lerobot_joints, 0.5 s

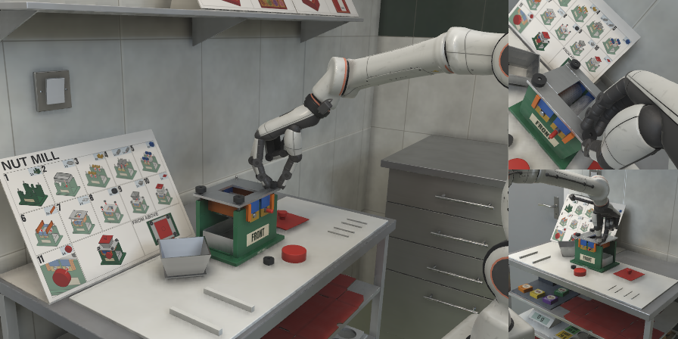R joints 6 2 103 17 53 -64, 629 45 170, 3 4 -100, 88 47 5, 12, tips 18 50 176, 34 82 177, 8 85 177, -14 58 81, -31 59 73. Torso joints 408. Base. Camera -190 907 530, 69 -67 -27, -69 -72 2
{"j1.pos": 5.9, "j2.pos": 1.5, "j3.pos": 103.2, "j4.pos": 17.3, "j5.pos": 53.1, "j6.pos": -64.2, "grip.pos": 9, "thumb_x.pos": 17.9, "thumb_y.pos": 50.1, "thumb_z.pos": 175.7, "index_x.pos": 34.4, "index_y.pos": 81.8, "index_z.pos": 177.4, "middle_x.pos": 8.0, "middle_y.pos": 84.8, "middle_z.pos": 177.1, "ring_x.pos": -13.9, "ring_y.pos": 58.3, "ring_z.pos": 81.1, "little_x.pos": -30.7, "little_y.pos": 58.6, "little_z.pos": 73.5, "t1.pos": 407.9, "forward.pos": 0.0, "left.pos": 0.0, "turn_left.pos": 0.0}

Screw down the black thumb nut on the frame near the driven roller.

{"j1.pos": -0.4, "j2.pos": -2.8, "j3.pos": 107.8, "j4.pos": -2.8, "j5.pos": 41.7, "j6.pos": -22.3, "grip.pos": 0, "thumb_x.pos": 29.4, "thumb_y.pos": 87.0, "thumb_z.pos": 159.7, "index_x.pos": 30.5, "index_y.pos": 63.9, "index_z.pos": 170.4, "middle_x.pos": 7.6, "middle_y.pos": 68.3, "middle_z.pos": 169.3, "ring_x.pos": -14.8, "ring_y.pos": 61.6, "ring_z.pos": 78.9, "little_x.pos": -30.5, "little_y.pos": 59.1, "little_z.pos": 72.3, "t1.pos": 407.8, "forward.pos": 0.1, "left.pos": 0.0, "turn_left.pos": 0.0}
